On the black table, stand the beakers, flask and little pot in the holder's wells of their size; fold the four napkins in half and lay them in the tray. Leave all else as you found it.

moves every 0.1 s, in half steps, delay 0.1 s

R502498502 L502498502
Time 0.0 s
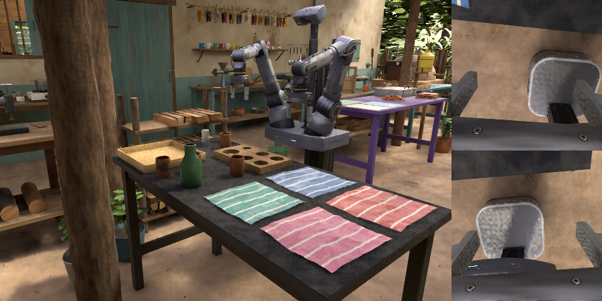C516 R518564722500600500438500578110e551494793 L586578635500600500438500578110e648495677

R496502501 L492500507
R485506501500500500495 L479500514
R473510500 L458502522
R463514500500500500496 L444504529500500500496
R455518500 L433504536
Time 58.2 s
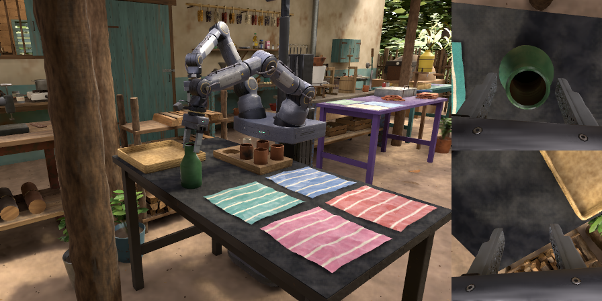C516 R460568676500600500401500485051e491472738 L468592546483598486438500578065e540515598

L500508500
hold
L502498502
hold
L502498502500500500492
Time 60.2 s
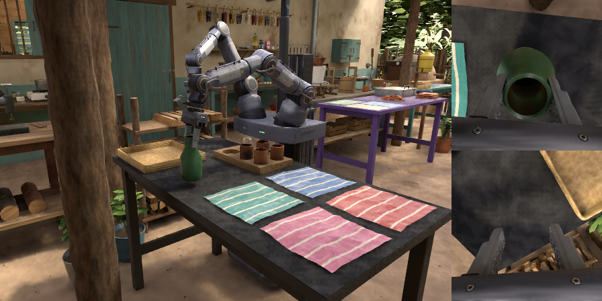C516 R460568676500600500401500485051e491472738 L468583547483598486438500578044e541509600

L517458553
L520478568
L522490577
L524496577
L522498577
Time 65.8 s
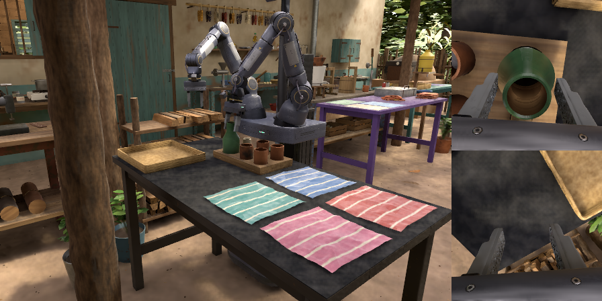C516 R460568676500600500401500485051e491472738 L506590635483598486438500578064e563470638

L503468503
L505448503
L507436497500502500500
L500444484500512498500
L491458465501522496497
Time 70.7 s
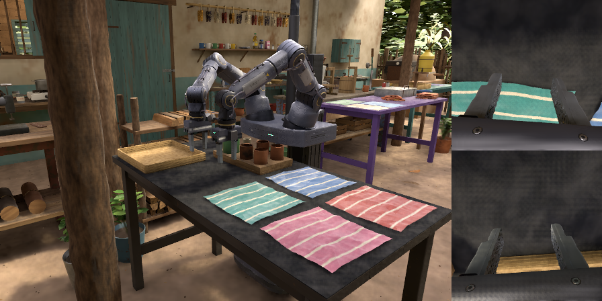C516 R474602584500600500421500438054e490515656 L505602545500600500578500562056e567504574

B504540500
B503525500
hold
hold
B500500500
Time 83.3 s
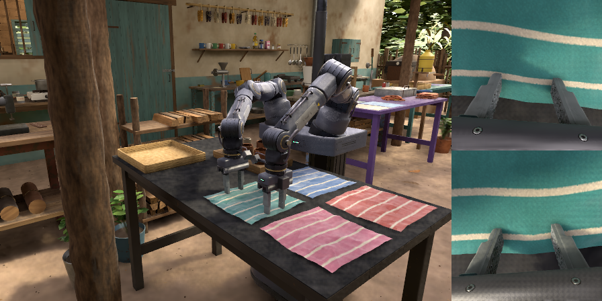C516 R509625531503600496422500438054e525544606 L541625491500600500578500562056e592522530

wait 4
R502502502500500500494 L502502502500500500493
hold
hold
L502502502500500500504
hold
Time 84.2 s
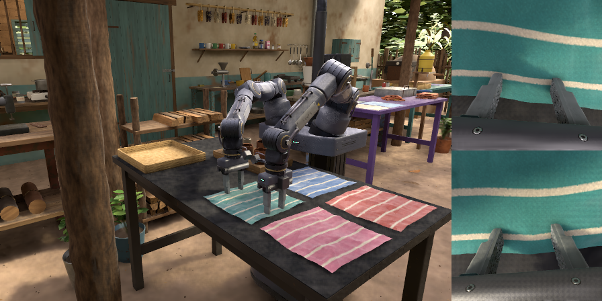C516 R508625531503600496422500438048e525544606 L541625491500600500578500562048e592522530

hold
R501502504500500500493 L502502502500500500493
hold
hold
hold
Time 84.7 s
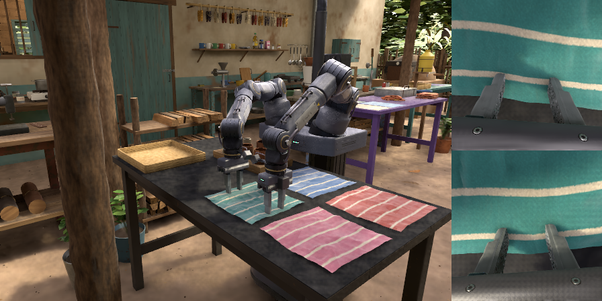C516 R509625531503600496422500438042e524544606 L541625491500600500578500562042e592522530

hold
hold
R502502502500500500494 L502502502500500500494
hold
hold
hold
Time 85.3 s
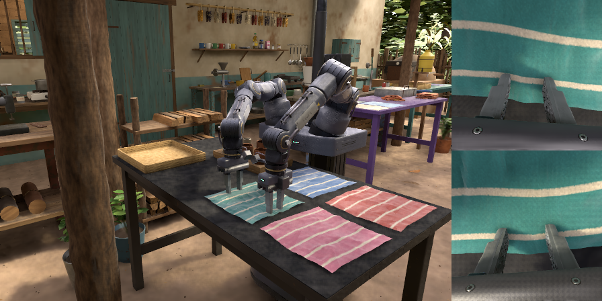C516 R509625531503600496422500438036e525544606 L541625491500600500578500562036e592522530

hold
hold
R501502504500500500494 L502502502500500500494
hold
hold
hold
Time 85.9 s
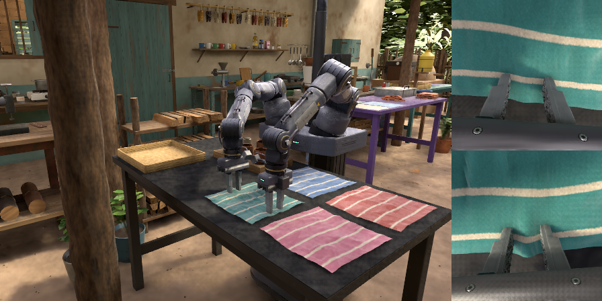C516 R509625531503600496422500438030e524544606 L541625491500600500578500562036e592522530

hold
hold
R502502502500500500493 L502502502500500500493
hold
hold
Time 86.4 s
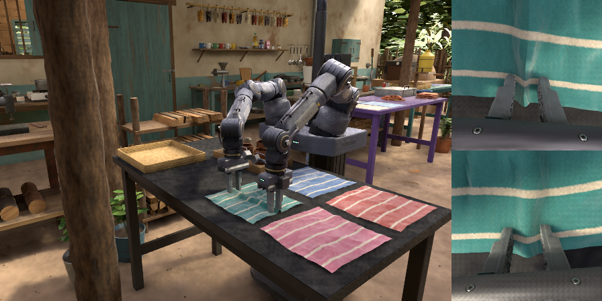C516 R509625531503600496422500438030e524544606 L541625491500600500578500563024e592522530

R502502502500500500504
hold
hold
R501502504500500500494 L502502502500500500494
hold
hold
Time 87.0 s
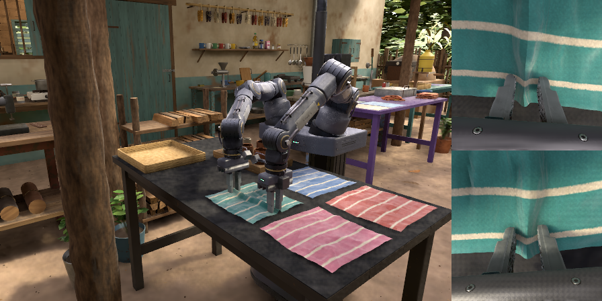C516 R509625531503600496422500438024e524544606 L541625491500600500578500563024e592522530

hold
hold
hold
hold
hold
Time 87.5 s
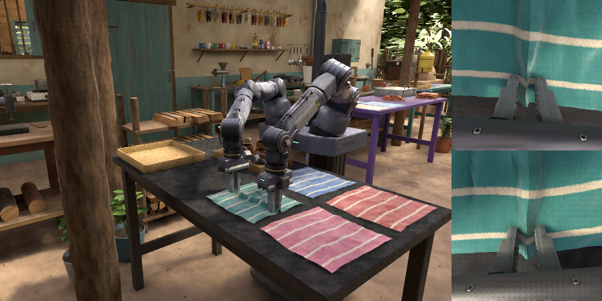C516 R509625531503600496422500438018e524543606 L541625491500600500578500563018e592522530

R500502502500500500494 L502502502502500500493
hold
R502502502
L502502502500502500504
hold
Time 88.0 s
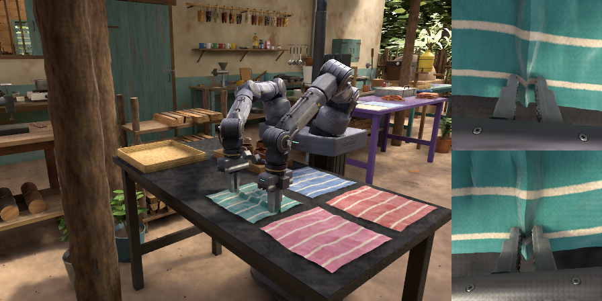C516 R509625531503600496422500438012e525544606 L541625491500600500578500562012e592522530

L502502502500500500500
R502502502500500500496 L502502502500500500496
hold
R502502502500500500496 L502502502500500500496
hold
L502502502500500500497
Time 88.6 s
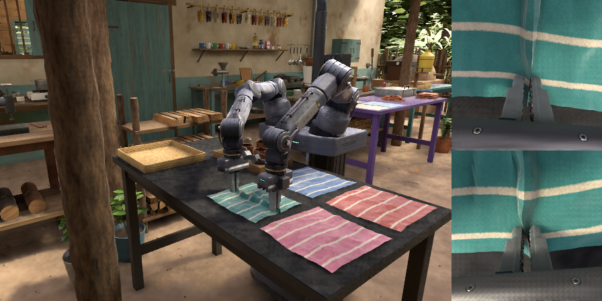C516 R509625531503600496422500438007e525544606 L541625491500600500578500562007e592522530

hold
R502502502500500500497 L502502502500500500497
hold
hold
hold
R501502504498500500497
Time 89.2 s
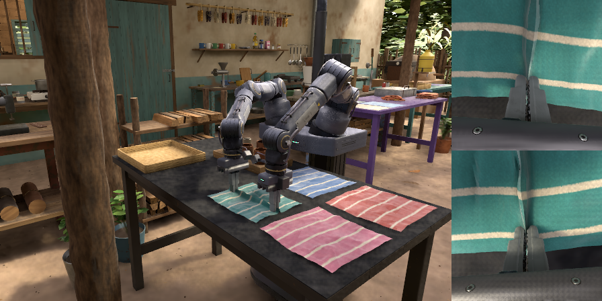C516 R509625531503600496422500438002e525544606 L540625491500600500578500562002e592522530

hold
hold
R502502502
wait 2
R502496502 L502494502
R502488502502500500500 L502486502
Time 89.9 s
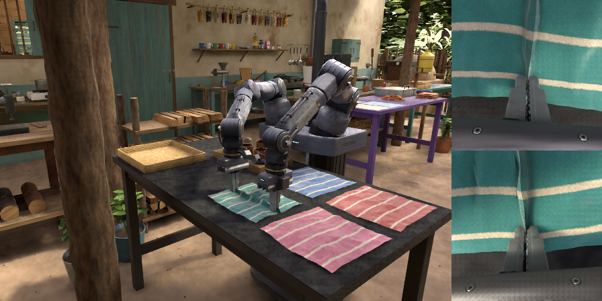C516 R509625531503600496422500438002e524543606 L540625491500600500578500562002e592522530

R501476504 L501476504
R501466504 L501468504
R501458504 L502458502
R501452504502500502500 L502452502
R503450505 L502448502
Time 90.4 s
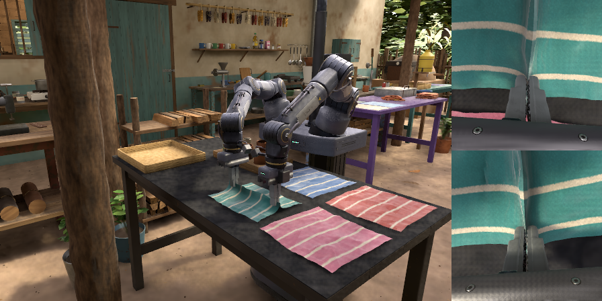C516 R508617531503600496422500438002e524537607 L541618491500600500578500562002e594516532

R501448504502500502500 L502448502
R501450504502500500500 L502448502
R501452504504500501500 L502450502
R501448504 L502450502
R501448504502500502500 L500450502
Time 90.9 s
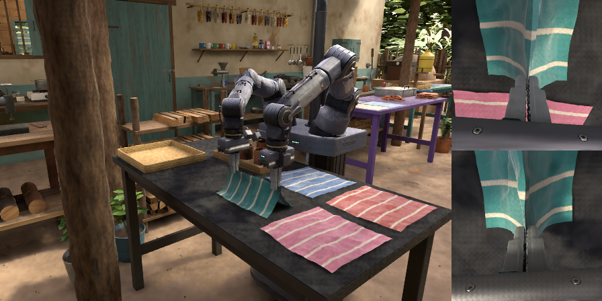C516 R509604531501600499422500438002e525530608 L541604492500600500578500562002e597509534

R496452507 L497452505
R487454512502500502500 L490452510
R471458522499500506500 L471456520495500503500
R452462530494500509500 L453462528492500508500
R438472538491500512500 L439472536491500512500
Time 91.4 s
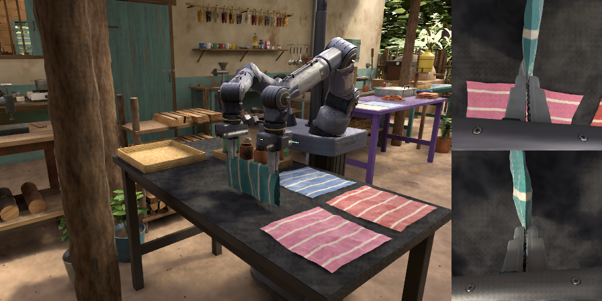C516 R504592534498600498422497438002e522520612 L536592494498600498578503562002e596503539

R434480541491500512500 L434480539491500512500
R429482544491500512500e460458551 L431482542489500512500
R429484542489500512500e463464549 L431484542489500512500
R432484540491500512500e471468547 L432484538489500514500
R431482542491500514500e472470545 L432484540491500514500
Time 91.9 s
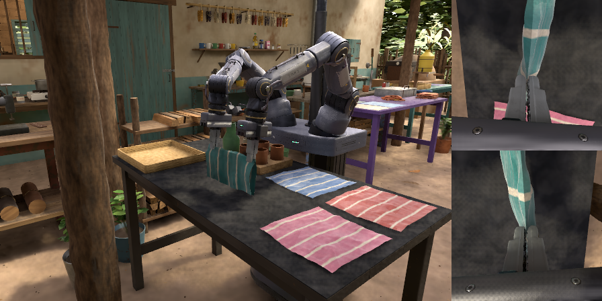C516 R486587544487599489423483439002e513508625 L518587505487599489577517561002e590499544

R432486540491500512500e474476543 L432486540491500512500
R427490541491500512500 L428490539489500512500
R425494541491500514500 L426494539489500512500
R423496540489500514500 L425496541489500514500
R425498541489500512500 L426498539489500514500
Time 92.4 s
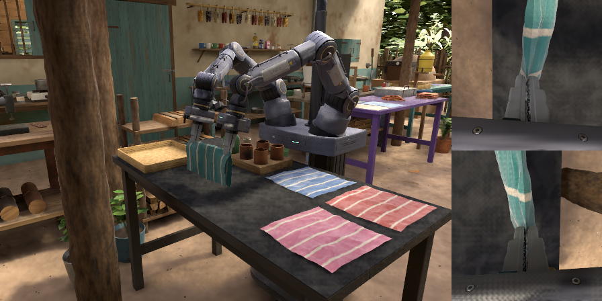C516 R466584555475595481426469441002e506502637 L498584515476595481575531559002e580499551

R423498540489500514500 L424498538491500514500
R426498539491500514500 L426498539491500514500
R423498540491500514500 L426498539489500514500
R426498539489502512500 L428500539489500512500
R425500541489502512500 L426498539489500512500
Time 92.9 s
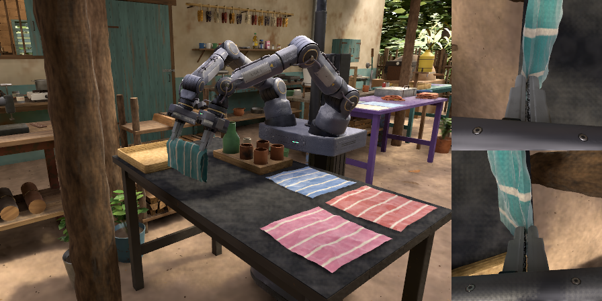C516 R445584565465589472430455444002e500502646 L477584525465589472570545555002e568503560

R423498540491500514500 L424498538489500514500
R426496539491500514500 L428498537489500514500
R428496537491500514500 L431498536489500514500
R433498536491500512500 L433498536491500512500
R444498531492500510500 L444498529492500510500
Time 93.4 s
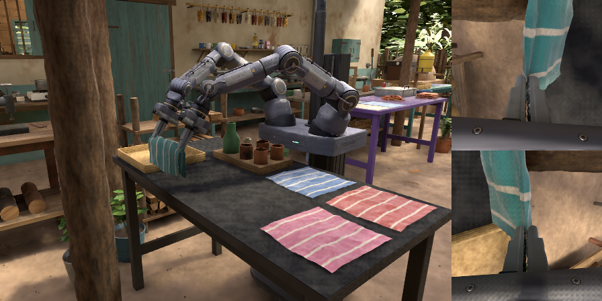C516 R424584576454581464436442449002e494505655 L456584536454581464564558551002e556512571

R456498523492500508500 L456498523494500509500
R470496516496500507500 L470496516494500507500
R481498512497500503500 L483498511
R490496506 L493498505
R500496502500502502500 L500498502500500502500
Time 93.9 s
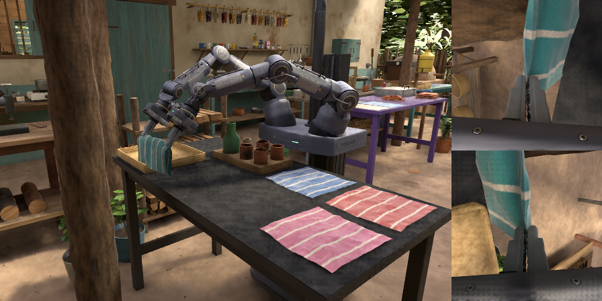C516 R414585581450577460440436452002e491507659 L446584541450577460560564548002e551518576

hold
hold
hold
hold
hold
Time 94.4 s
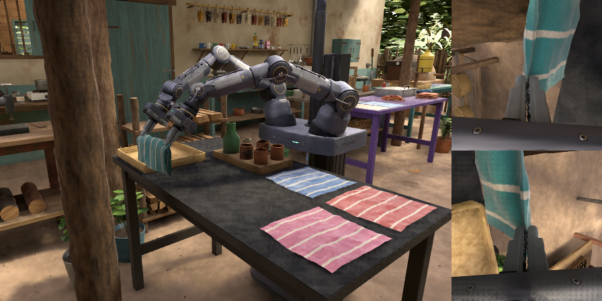C516 R414584581450577460440436453002e492507658 L446584541450577460560564548002e551518577

R502498498 L504500499
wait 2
L504498499
R504498501
hold
B499496500
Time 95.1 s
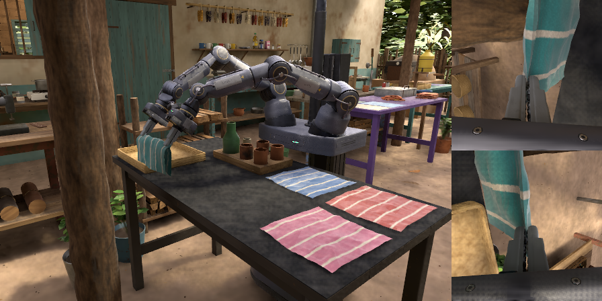C516 R414585581450577460440436453002e492507658 L446585541450577460560564548002e551518576

B498486500
B496473500
B495460499
B493450499
B492443500
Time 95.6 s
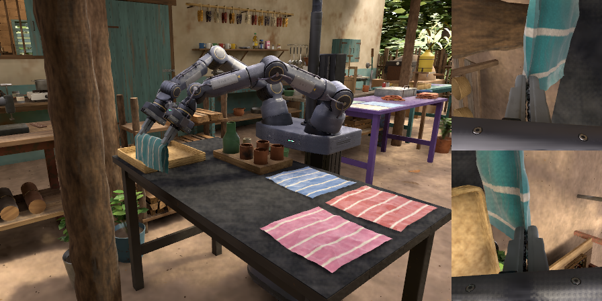C516 R408584592449577461440436452002e483507672 L440584552450577460560564548002e542518590

B491439500
B491437500
B491438499
B492441500
B492447500
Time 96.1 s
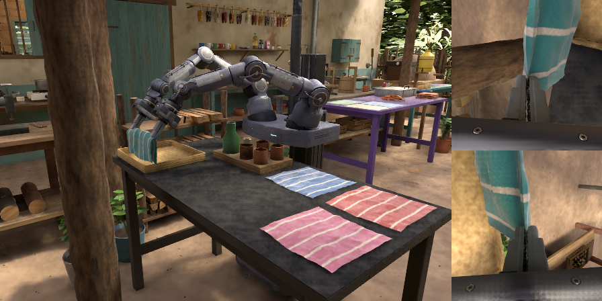C516 R391585621450577460440436453002e466507701 L422585581450577460560564548002e525518619

B493456500
B495467499
B497480499
hold
hold
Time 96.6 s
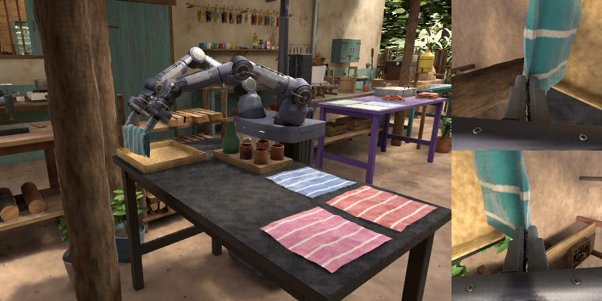C516 R381585637450577460440436453002e459507714 L413585597450577460560564548002e518518632

B500500500
R502498502
hold
hold
hold
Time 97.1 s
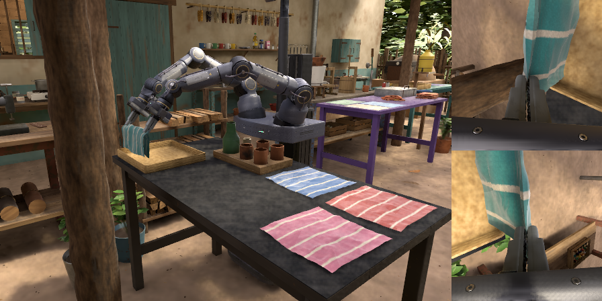C516 R381585637449577460440436453002e459507714 L413585597450577460560564548002e517518633

hold
hold
R502508498 L503508497
R501518494 L501518494
R499530487 L500532490
